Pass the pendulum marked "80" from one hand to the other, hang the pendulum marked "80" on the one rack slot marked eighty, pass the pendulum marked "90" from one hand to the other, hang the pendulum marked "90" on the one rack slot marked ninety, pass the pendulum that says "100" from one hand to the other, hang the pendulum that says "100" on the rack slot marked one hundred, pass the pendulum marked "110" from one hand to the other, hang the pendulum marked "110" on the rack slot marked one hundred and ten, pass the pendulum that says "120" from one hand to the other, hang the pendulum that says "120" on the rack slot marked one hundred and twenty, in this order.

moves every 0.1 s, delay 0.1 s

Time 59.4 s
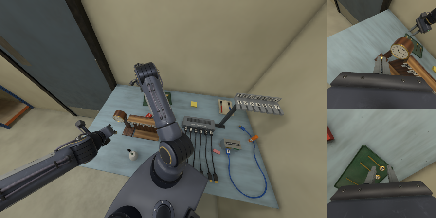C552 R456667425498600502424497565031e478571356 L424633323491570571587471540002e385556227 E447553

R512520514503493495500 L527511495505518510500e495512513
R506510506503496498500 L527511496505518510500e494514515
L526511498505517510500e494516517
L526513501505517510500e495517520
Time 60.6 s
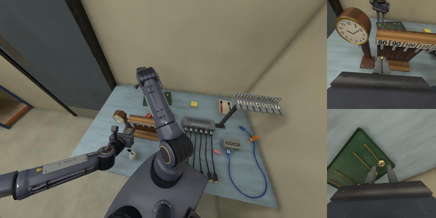C552 R460674430503600506418499558031e478579360 L447647328514558580598500482002e381573246 E447553

hold
hold
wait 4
L500497505
L501495511500501500500
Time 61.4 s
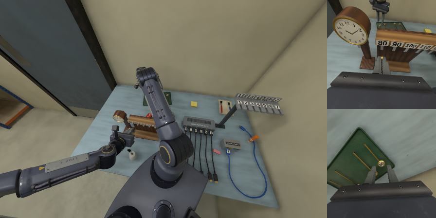C552 R460674430503600506418499558031e478579360 L447647329514558580598500482002e382573247 E447553

L501497513
L502501510
L501502505
L501501501
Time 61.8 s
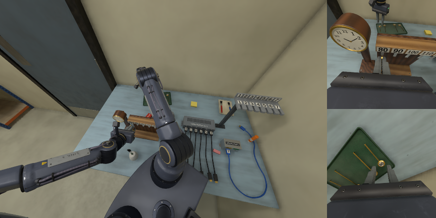C552 R460674430503600506418499558031e478579360 L448647333515558580598500482002e383573249 E447553

hold
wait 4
L501500500
L501502501
L501503502
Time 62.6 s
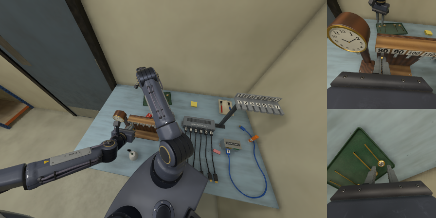C552 R460674430503600506418499558031e478579360 L448647334515558580598500481002e383574250 E447553

L500504501
L501503502
L501501503
L501500504
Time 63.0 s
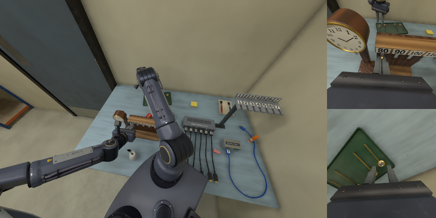C552 R460674430503600506418499558031e478579360 L448649335515558580598500482002e383575251 E447553

L501500505
L501500506
hold
hold
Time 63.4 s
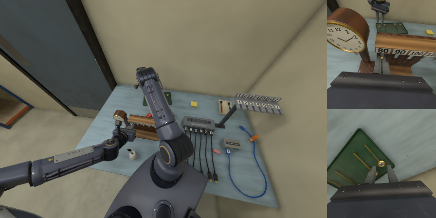C552 R460674431503600506418499558031e478579360 L448649336515558580598500481002e383575252 E447553

hold
L500497500
L499495496
L499493494
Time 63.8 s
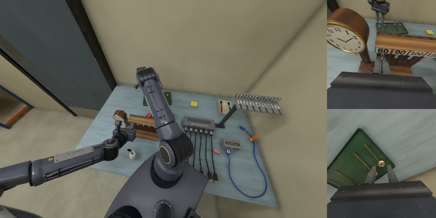C552 R460674431503600506418499558031e478580360 L448649336515558580598500481002e383575252 E447553

L500493494
L500495496
hold
hold
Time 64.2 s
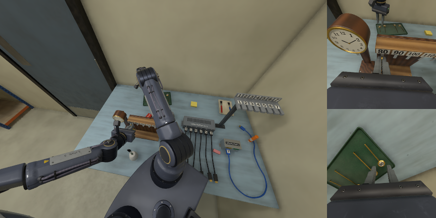C552 R460674430503600506418499558031e478579360 L448647334515558580598500482002e383573250 E447553

hold
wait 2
L501501499
L501503500
L501504501
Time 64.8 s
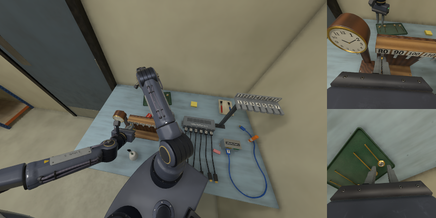C552 R460674430503600506418499558031e478579360 L448647334515558580598500481002e383573250 E447553

L501504501
L501503502
L501502503
L501500504
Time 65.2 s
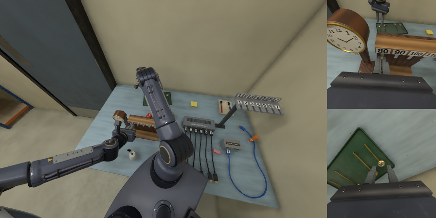C552 R460674430503600506418499558031e478579360 L448649336515558580598500482002e383575251 E447553

L501500504
L501500505
hold
hold
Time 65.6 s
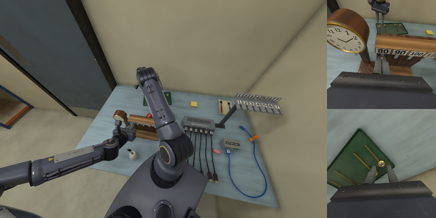C552 R460674431503600506418499558031e478579360 L448649336515558580598500481002e384575252 E447553

L500497500
L499495496
L499493494
L499493493
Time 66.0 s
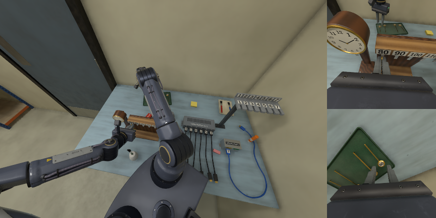C552 R460675430503600506418499558031e478579360 L448648335515558580598500482002e384574251 E447553

L500495495
L500497498
hold
hold
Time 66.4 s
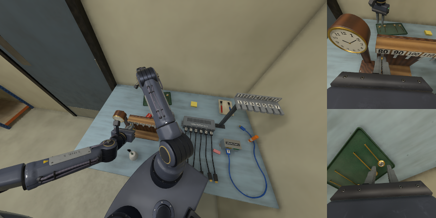C552 R460674430503600506418499558031e478579360 L448646334515559580598500482002e384572249 E447553

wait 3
L500500501
L501502502
L501504503
L501504502
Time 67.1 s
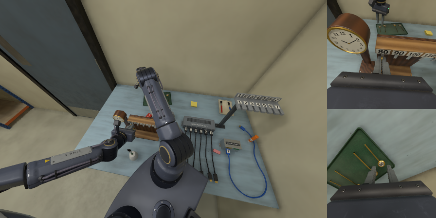C552 R460674430503600506418499558031e478579360 L448647335515558580598500482002e384573250 E447553

L501504501
L502503502
L501501504
L502500505
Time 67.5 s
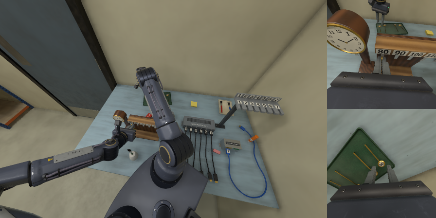C552 R460674431503600506418499558031e478579360 L448649336515558580598500482002e384575252 E447553

hold
L501500505
hold
hold
L500500501
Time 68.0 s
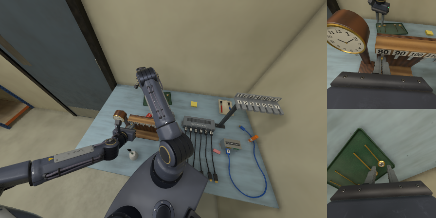C552 R460674431503600506418499558031e478580360 L448649337515558580598500481002e384575252 E447553

L500500498
L500500497
hold
L501500497
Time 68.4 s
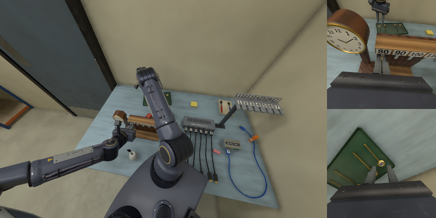C552 R460675430503600506418499558031e478579360 L448649336515558580598500482002e384575251 E447553

hold
hold
L500499498
hold
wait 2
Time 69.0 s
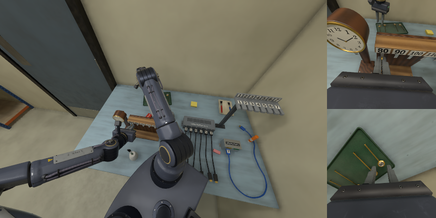C552 R460674430503600506418499558031e478579360 L448649335515558580598500482002e383575251 E447553

hold
L500500500
L501500501
L501501501
L501501501
Le497506501
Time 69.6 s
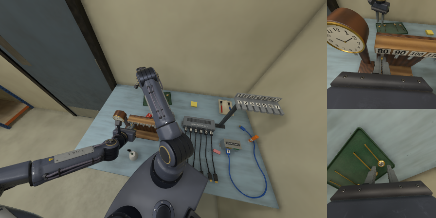C552 R460674430503600506418499558031e478579360 L448649336515558580598500481002e384575252 E447553

hold
L500500501
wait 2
L500499500
L500498499
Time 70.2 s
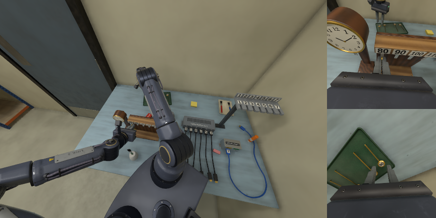C552 R460674431503600506418499558031e478579360 L448649336515558580598500481002e383577252 E447553

hold
hold
L500499501
L501500501
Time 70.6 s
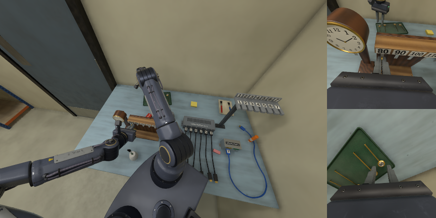C552 R460674430503600506418499558031e478579360 L448649336515558580598500482002e383576252 E447553

hold
hold
L500500500
hold
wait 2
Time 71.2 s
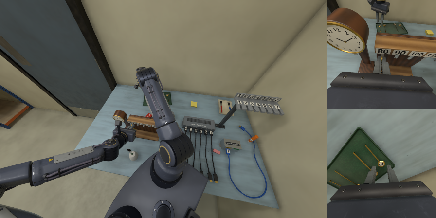C552 R460674430503600506418499558031e478579360 L448649336515558580598500481002e383576252 E447553

hold
hold
L500501500
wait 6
L500499500
L500498501
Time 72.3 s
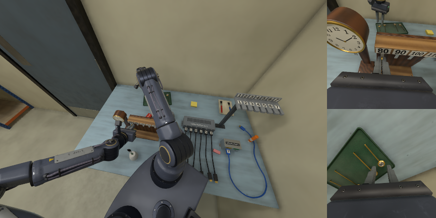C552 R460674430503600506418499558031e478579360 L448649336515558580598500481002e383576252 E447553

hold
hold
hold
L501498501
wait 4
L501497501
hold
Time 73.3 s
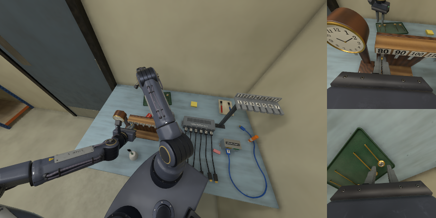C552 R460674430503600506418499558031e478579360 L448649336515559580598500482002e383576252 E447553

hold
L500498501
hold
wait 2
L498493491
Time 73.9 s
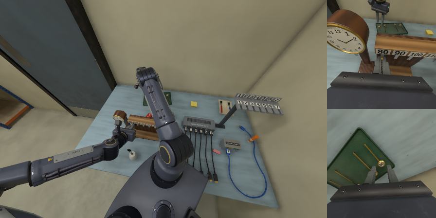C552 R460674430503600506418499558031e478579360 L448649336515559580598500481002e383575252 E447553

L495488481
L490486472
L485488470501501499500
L477494476505506497500e473513454
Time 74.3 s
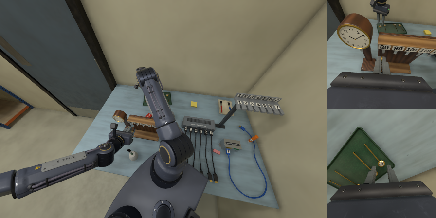C552 R460675430503600506418499558031e478579360 L445644328515558580598500481002e382571245 E447553

L468502484509510496500e458544443
L461508489512513495500e456567434
L458511490513514494500e467571432
L459516488514515494500e480565437
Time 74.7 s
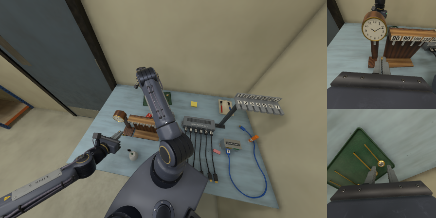C552 R460674430503600506418499558031e478579360 L432646322530547583594498467002e368584224 E447553

L462521487514515494500e491553450
L465527485513515494500e497538466
L469528484513514494500e500523486
L474525486512513495500e499516497
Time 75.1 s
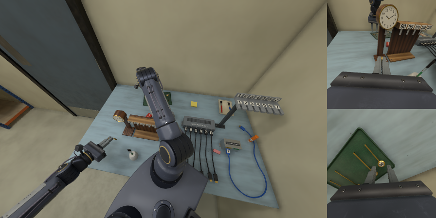C552 R460674430503600506418499558031e478579360 L417655318550528582585498448002e363606203 E447553

L481520488510512496500e499511508
L489517491506508497500e499506510
L493515495e499502512
L497514497e499500512
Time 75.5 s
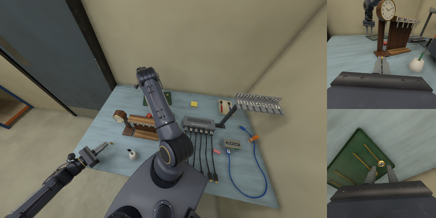C552 R460674430503600506418499558031e478579360 L409663313562515577578500437002e363611203 E447553

L498514498e500502511
L500509499e499501507
hold
hold
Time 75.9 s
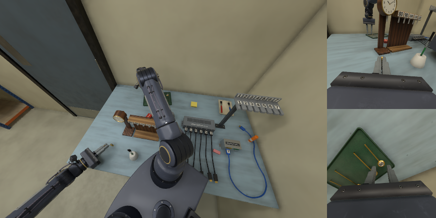C552 R460674430503600506418499558031e478579360 L408668313562515577578500437002e363611207 E447553

R500497499500500500500 L500498499501500500500
hold
hold
hold
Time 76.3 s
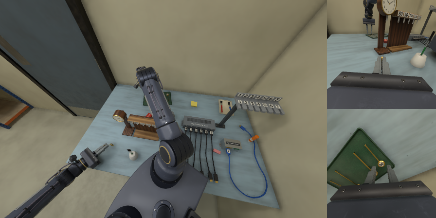C552 R460674430504600506418499558031e478579360 L408668313562515577578500437002e363611207 E447553

hold
R501499499 L501499500
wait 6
L501501499500500500508
L501503499e499496506
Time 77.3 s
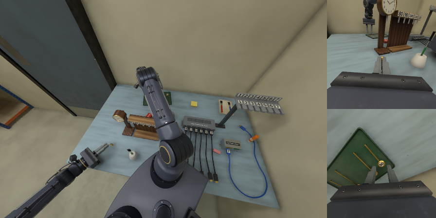C552 R460674430504600506418499558031e478579360 L408668313562515577578500437002e362611207 E447553

L499504497499500501500
L496503494
L494504492497500502500
L494505492497500503508
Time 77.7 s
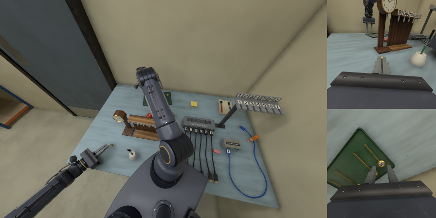C552 R460674430504600506418499558031e478579360 L407670312562516577577500437003e362610208 E447553

L495505493496500503500
L496506493496500503500
L496505493495500504500
L496506494495500504500
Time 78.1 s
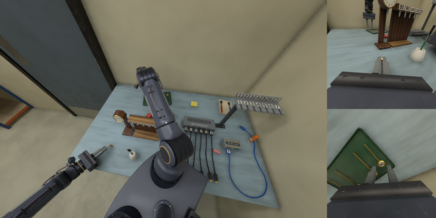C552 R460674430504600506418499558031e478579360 L405672309562522576578500437003e363607207 E447553

L496506494495500504500
L496506494495500504500
L497507494495500505500
L497507495494500505500
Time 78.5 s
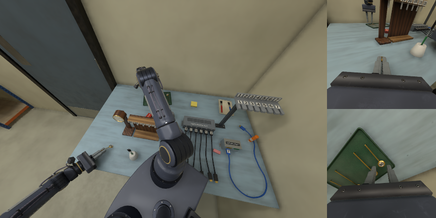C552 R460674430504600506418499558031e478579360 L403674307560530574578500437003e363602208 E447553

L497507495494500505500e502484511
L497507495494500505500e503481514
L499504497e502488510
L500501498498500502500e501496504
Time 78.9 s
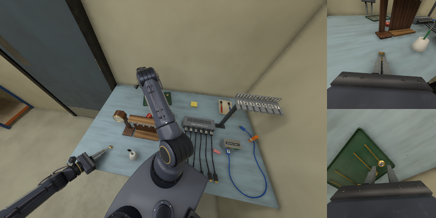C552 R460674430504600506418499558031e478579360 L402678306558540571578500437003e364596211 E447553

L501500499
hold
hold
hold
hold
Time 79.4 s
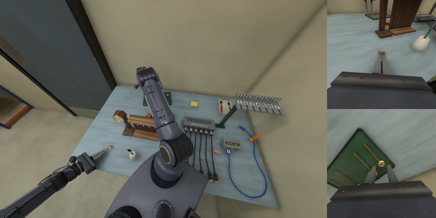C552 R460674430504600506418499558031e478579360 L402678306557541571578500437003e364596212 E447553

hold
L500499499500500500519
hold
hold
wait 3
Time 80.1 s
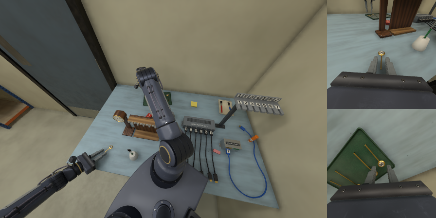C552 R460674430504600506418499558031e478579360 L402678305558541571578500437022e364595212 E447553

L501499499498500502500
L501497499494500505500
L500496499490500508500e511463523
L499495499487500511500
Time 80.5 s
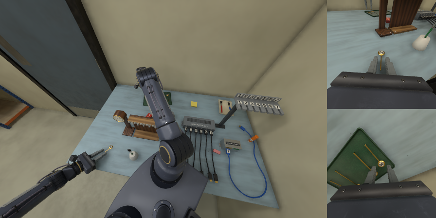C552 R460674430504600506418499558031e478579360 L402678305556547568578500437022e365592213 E447553

L500494498484500512500
L500494497483500513500e531449538
L499493497484500513500e538450541
L499493497485500513500e541456540
